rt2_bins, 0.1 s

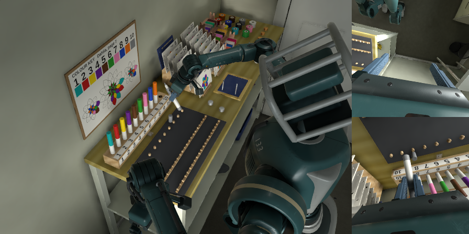R 548 -248 129, 38 0 -92, 0 100 0, 17. L 295 342 259, 0 0 -100, 0 100 0, 110. Base. Camera 61 661 1022, 33 -63 -70, -88 -47 0

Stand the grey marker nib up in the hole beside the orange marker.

0 144 116 128 127 104 129 255 128 128 128 128 128 128 0 128 128 128
